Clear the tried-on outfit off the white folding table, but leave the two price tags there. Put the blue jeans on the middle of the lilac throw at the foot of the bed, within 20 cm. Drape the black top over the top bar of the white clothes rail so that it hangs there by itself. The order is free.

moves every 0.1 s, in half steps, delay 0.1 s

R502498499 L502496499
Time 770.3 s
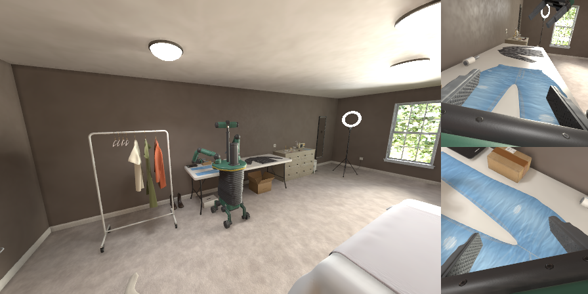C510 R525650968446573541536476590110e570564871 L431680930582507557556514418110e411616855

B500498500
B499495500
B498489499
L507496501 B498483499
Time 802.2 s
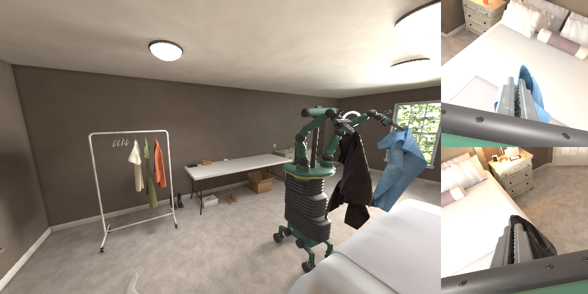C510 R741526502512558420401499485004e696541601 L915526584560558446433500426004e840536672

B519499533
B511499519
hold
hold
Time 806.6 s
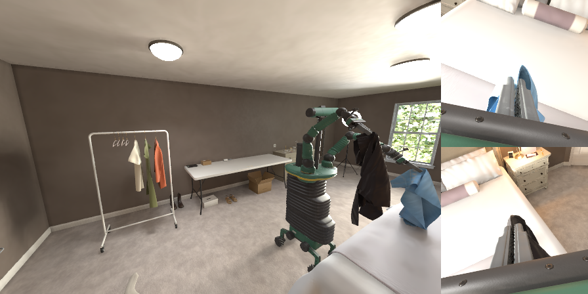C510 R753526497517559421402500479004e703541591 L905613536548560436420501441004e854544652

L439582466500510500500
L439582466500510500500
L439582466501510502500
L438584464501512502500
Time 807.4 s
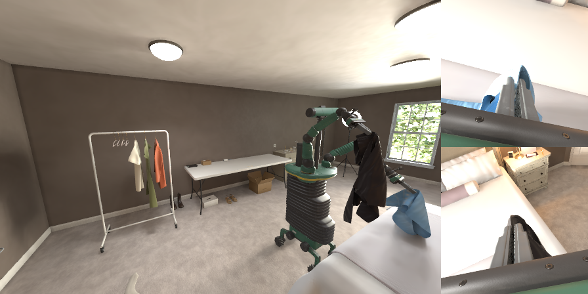C510 R753526497517559421402500479004e703541591 L880651520537563432412501453004e865563631

L439582466500510500500
L439582466502510499500
L439584466503512501500
L441584465501512502500
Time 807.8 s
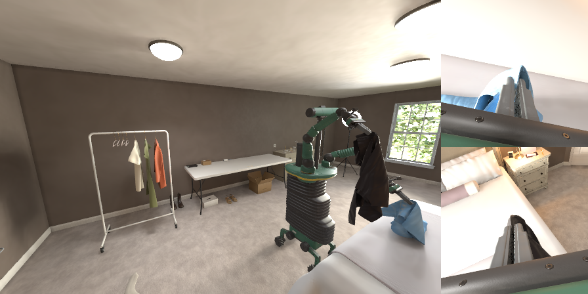C510 R753526497517559421402500479004e703541591 L867670512532564430409501459004e866578619

L441582465501510502500
L439582466501510502500
L440584468501510502500
L440584468501510502500
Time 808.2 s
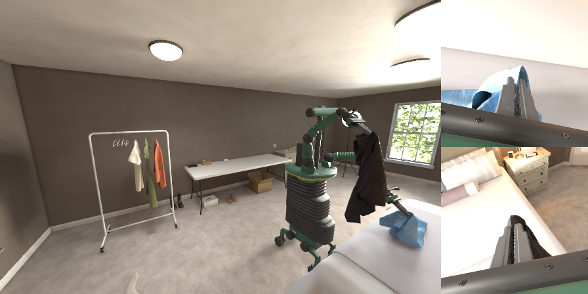C510 R753526497517559421402500479004e703541591 L854689504526565429406501466004e862595608

L439584466501512502500
L441584465501512502500
L444582468501510502500
L448578471501508502500
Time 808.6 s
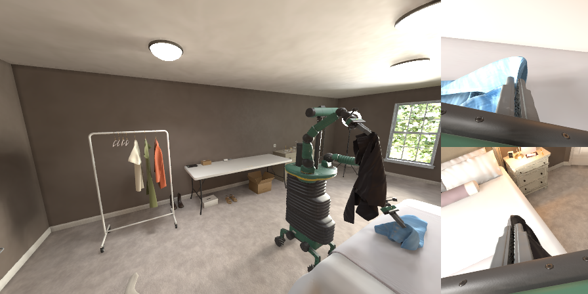C510 R753526497517559421402500479004e703541591 L842708496521567428404500473004e853612601

L457564478500506500500
L467552484500504500500
L473544488
L475542489
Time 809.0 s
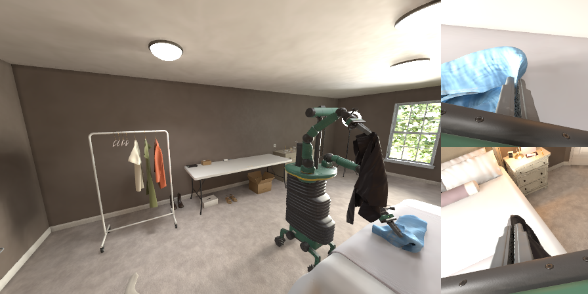C510 R753526497517559421402500479004e703541591 L834721492519567428403501475004e843625597

L478538490
L481534491
L488520497
hold
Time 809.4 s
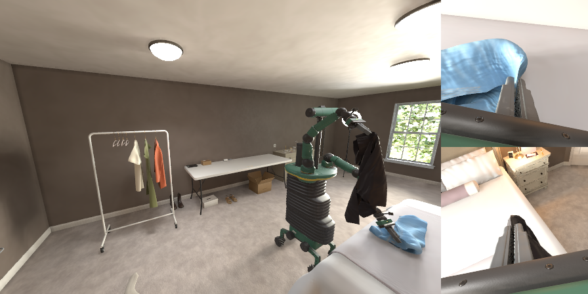C510 R753526497517559421402500479004e703541591 L829728489519567428403501475004e835633597

hold
hold
hold
hold
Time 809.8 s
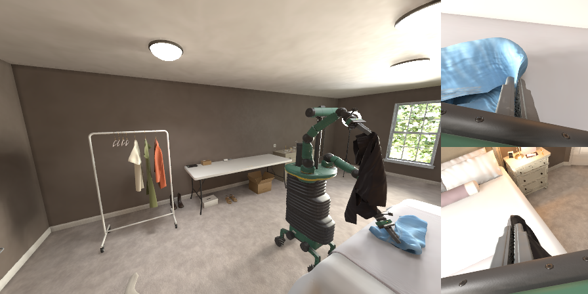C510 R753526497517559421402500479004e703541591 L830728489519567428403501475004e835633597

hold
hold
R504494505 L499498503500502500540
R506494504 L499494503500502500540
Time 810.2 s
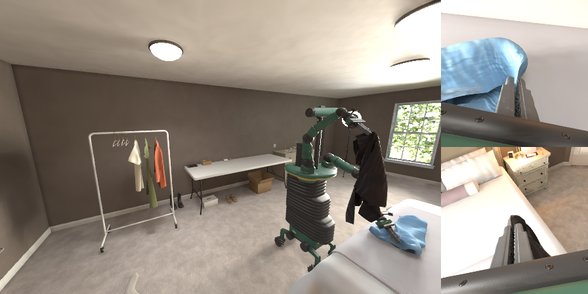C510 R753526497517559421402500479004e703541591 L829728489518567428403501476013e835633597

L499476507498500501540
R502496505497500499500 L499450513498500501540
L498422521500500500530
L496402526501500502524
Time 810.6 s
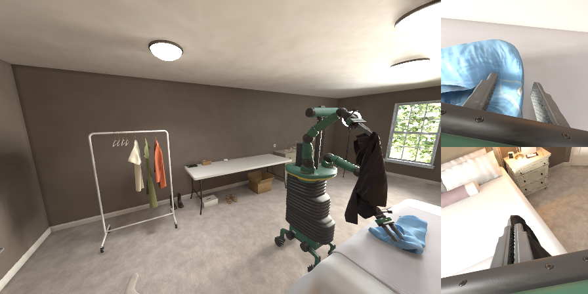C510 R753526497517558421402500479004e703541592 L829719491518566427403501476071e841624597

L497394532
R505494506498498501500 L501400537500500500506
R521494513498496501500 L507414545502498499500
R540496521500494500500 L514432555502496499505
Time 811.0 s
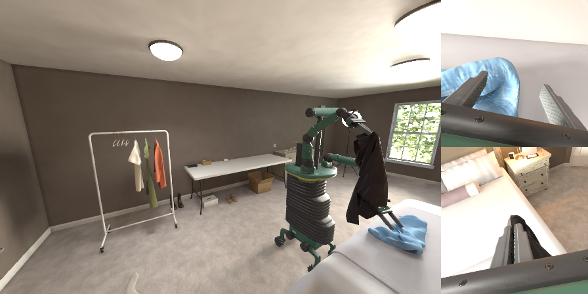C510 R755526498518558421403500478004e703541592 L828700499518567428403500476086e851606600

R565494532498490501500 L522452569501494502500
R585494539497486499500 L531470578501494502503
R598494542497484499500 L540488589503494501500
R601496545498482501500 L544504599503492501503
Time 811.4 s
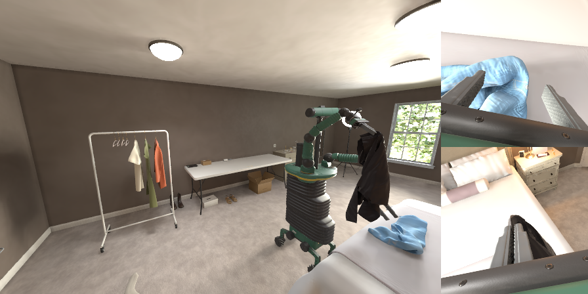C510 R771526504525558422405500469004e708540591 L834693514520567429404500472094e861596607

R601496545500482500500 L547514604503490501500
R599496545499484498500 L547516606502490499500
R599496545499484498500 L550518607502490499500e543496547
R598496544497484499500 L548518608503490501505
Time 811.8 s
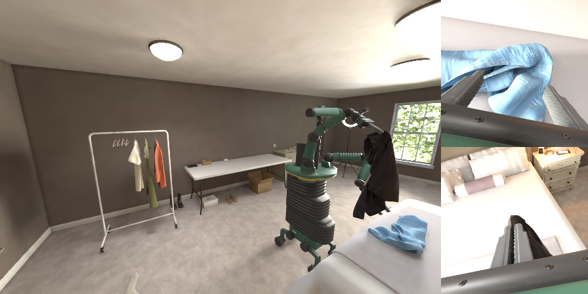C510 R792526513534558426409500459004e717538591 L844696536525568431406500466097e871595618

R598494544497482499500 L548518608503490501500
R598496544499482498500 L547516606503492501503
R596496543499484498500 L547518606502492499500
R588494540497486499500 L547518606502490499503
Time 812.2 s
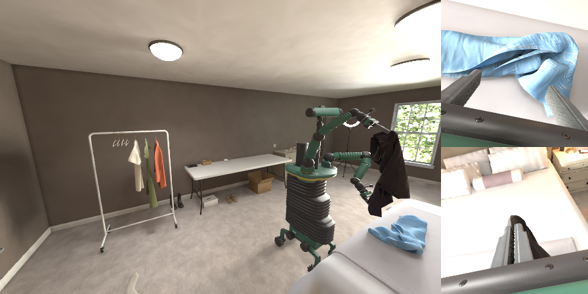C510 R813526521542558430414500448004e729538590 L854700558529569434408500460105e881596630

R570494534497488499500 L545516605503490501500
R549496526499490498500 L541514598503490501500
R524496514 L533510579e520500555
L522508558500496500500e512500536
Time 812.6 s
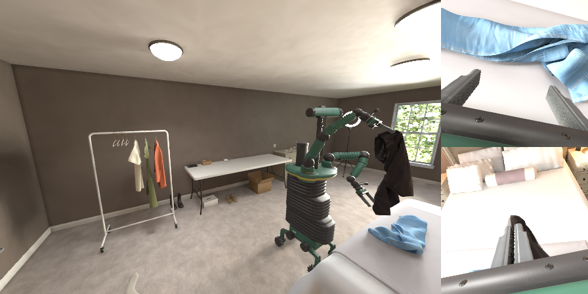C510 R825526526547557433418500443004e737539589 L863704578532570437411500455108e887597644

L511502530e504502518
L502500510502498499500
R494496501 L498498501
hold
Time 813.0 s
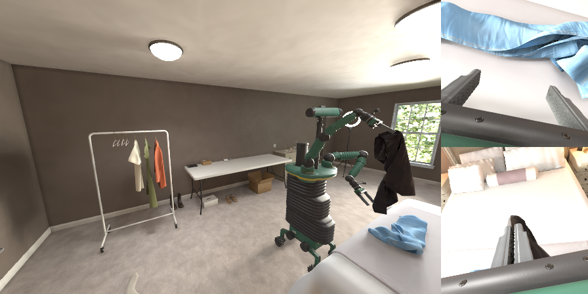C510 R825526526547557433418500443004e737539589 L865705582533571437411500453108e888597647

hold
hold
L496494502
R493496503
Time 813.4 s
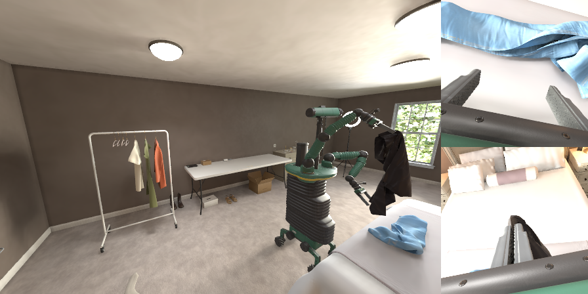C510 R825526526547557433418500443004e737539589 L865704582533571437411500453108e888596646

L496494502
R493494503
R495494502
hold
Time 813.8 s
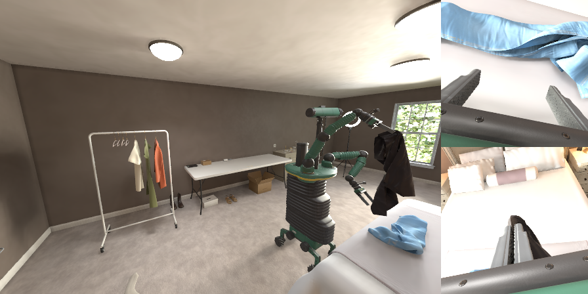C510 R825526526547557433418500443004e737539590 L865704582533571437411500453108e888596646

hold
hold
hold
hold
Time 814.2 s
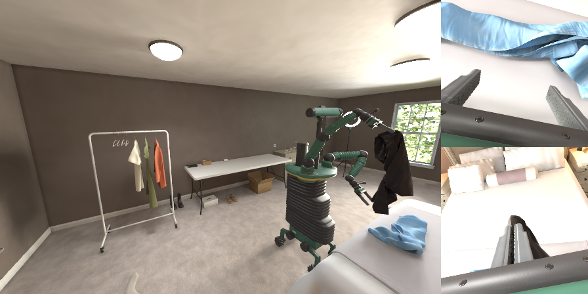C510 R825526526547557433418500443004e737539589 L865704582533571437411500453108e888596646

hold
hold
hold
hold
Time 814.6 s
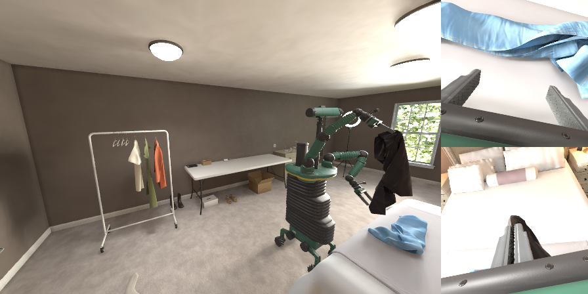C510 R825526526547557433418500443004e737539589 L865704582533571437411500453108e888596646

hold
hold
hold
B500499499
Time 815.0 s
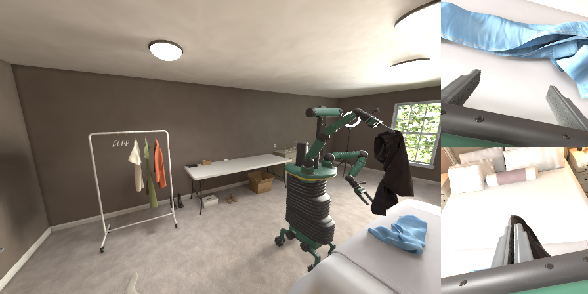C510 R825526526547557433418500443004e737539589 L865704582533571437411500453108e888596646

B499494496
B498485489
B497474481
B496465474
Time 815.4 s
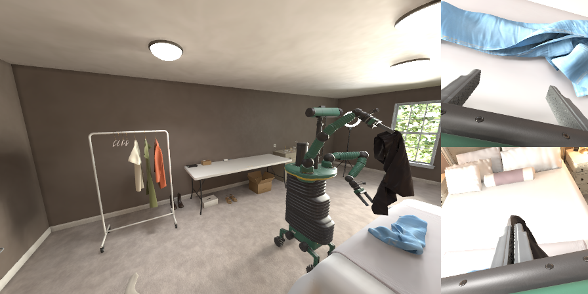C510 R818526523544557431416499446004e728539588 L858705577530571436410499456108e881596640

B495456468
B494449462
B493443457
B492438453
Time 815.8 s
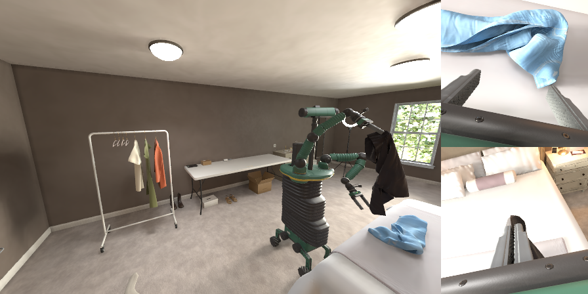C510 R779526509537557427411500455004e699539585 L826704559523571433406500467108e858596619

B492435451
B491434450
B491434449
B491435450
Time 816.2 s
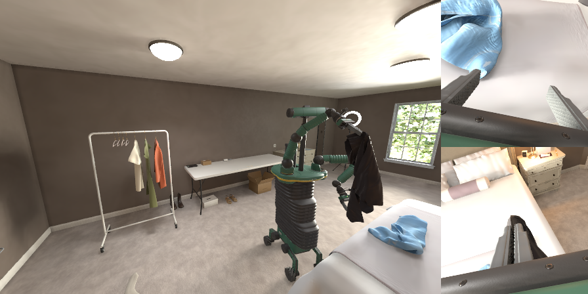C510 R728526499525557422405500469004e662539586 L782704541513571431402500481108e823596596

B492437453
B492442456
B493448461
B494455466
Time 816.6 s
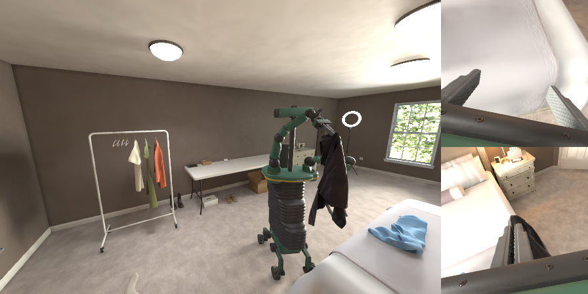C510 R681526497515557419402500482004e629539592 L741704531504571430400501495108e790596580

B496463472
B497473479
B498483487
B499492494
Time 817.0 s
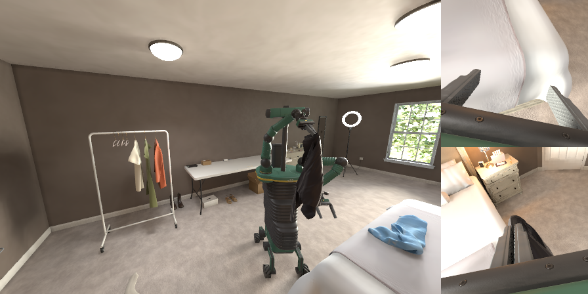C510 R658526499510557418401501489004e614539596 L721704529500571429400501501108e773596575

B502495496
B506489491
R500496500498502501500 B510479484
L488496499 B513469477
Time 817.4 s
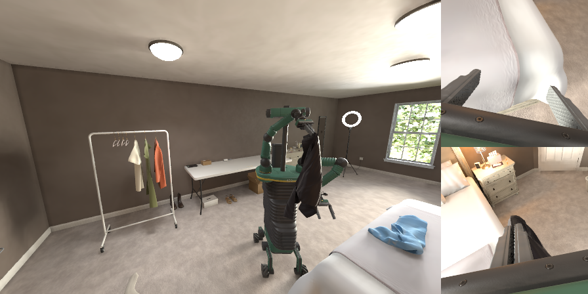C510 R655526497505557418400498492004e607539596 L716705525496571429400499504108e766596569

B516460470
B519453464
B521448459
B523444456
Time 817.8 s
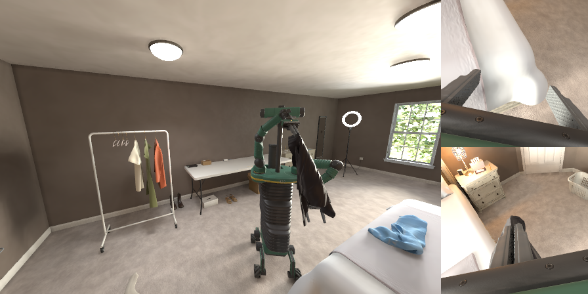C510 R615526492497557418400500503004e581539596 L680704513489571430401500515108e736596551

B524441453
B525439451
B525438451
B525438451
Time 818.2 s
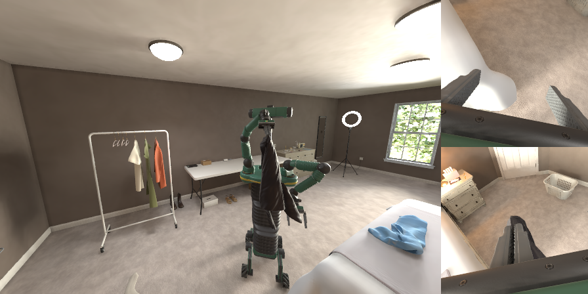C510 R567526492485557419402499517004e548539600 L634704503479571433404500529108e696596533

B524440453
B523444456
B521449460
B518455464
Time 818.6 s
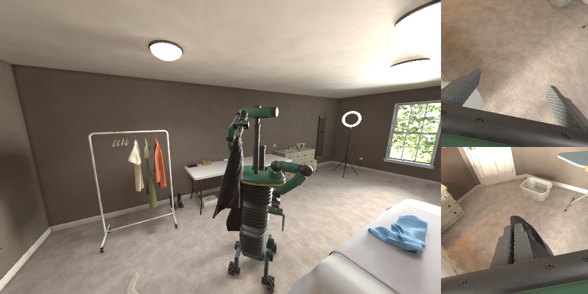C510 R520526498475557422405500530004e518539607 L590704501471571436409500542108e656596522

B515462470
R512494503 B513471477
B509480484
B505489491
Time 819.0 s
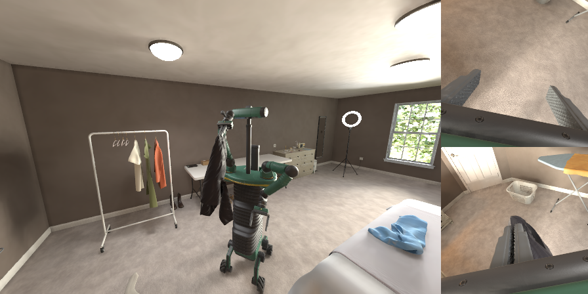C510 R496526505469557424407500537004e503539613 L565704502466571438413501548108e633596518

B503495496
B507495493
B515490486
B524484479
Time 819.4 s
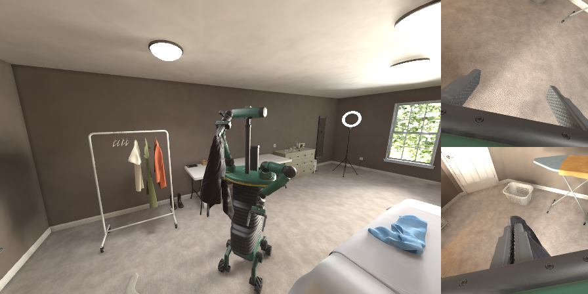C510 R493525505466556425408499540004e498539613 L560704500464570439414499551108e626596514

B532478472
B539472465
B545468460
B549465455
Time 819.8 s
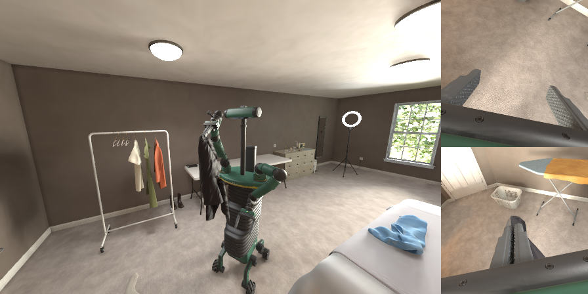C510 R460526505459557429413499549004e478539613 L527704494458571443420500559108e595596501

B552463452
B553461450
B554461450
B554461450
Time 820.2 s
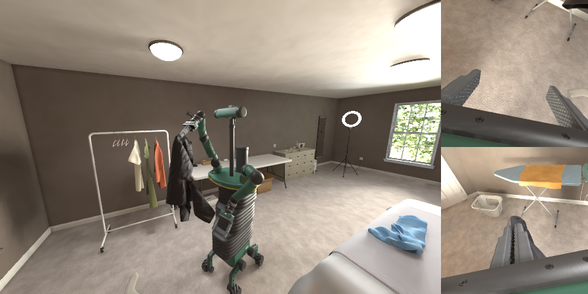C510 R416526512449557435421499562004e451539616 L481704491450571450429500571108e550596488

B552463452
B548465456
B543469460
B537474465
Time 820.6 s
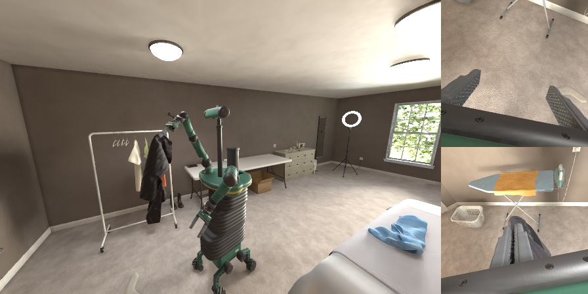C510 R377526525441557443430500572004e426539623 L439704494444571457440500580108e507596482

B531479472
B523484479
B515490486
B507496493
